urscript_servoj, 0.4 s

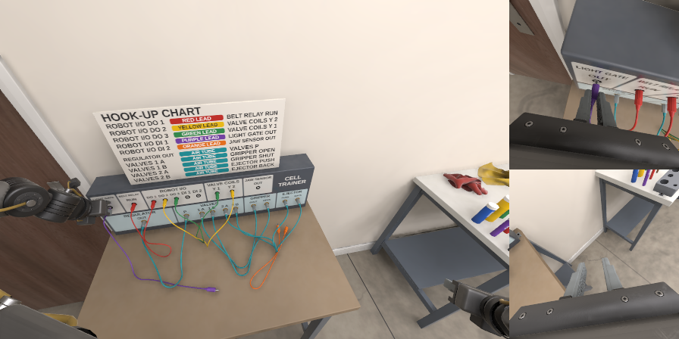R joints 39 72 -56 134 -57 -57 134, 465 -405 1075, 68 -10 -73, -15 -99 0, 30. L joints 4 93 -38 102 -27 -22 120, 425 667 1036, 49 24 -84, 45 -89 0, 12. Torso joints 920. Base. Head 16 40. Camera 131 24 1626, 74 22 -64, 28 -96 0
servoj([0.6757, 1.2499, -0.9745, 2.3324, -0.9987, -1.0027, 2.3458]) # right
rq_move(186) # right
servoj([0.0710, 1.6273, -0.6672, 1.7885, -0.4779, -0.3911, 2.0976]) # left
rq_move(228) # left
set_torso([0.920])
set_base([0.000, 0.000, 0.0000])
set_head([0.2851, 0.6982])

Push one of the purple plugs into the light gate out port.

servoj([0.6835, 1.2427, -0.9768, 2.3298, -1.0144, -1.0034, 2.3567]) # right
servoj([0.0863, 1.6026, -0.6431, 1.7564, -0.5165, -0.3783, 2.0777]) # left
rq_move(255) # left
set_base([0.000, 0.000, 0.0001])
set_head([0.2830, 0.6982])
